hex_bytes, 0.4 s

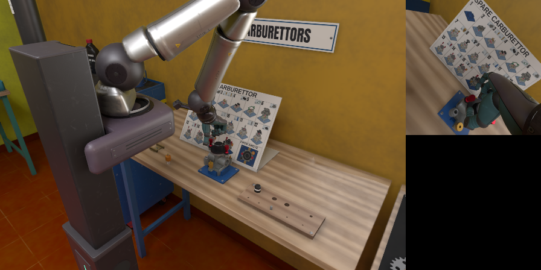R 21 531 910, 0 100 0, 44 0 90, 30, tips 16 16 109, 16 77 109, 6 44 74, -10 40 66, -21 39 60. Base. Camera 657, -1 48 87, 100 2 0

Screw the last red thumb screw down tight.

7FC7FA82F800800800D1881181C7F9819798804800800800800800800800800800800800800
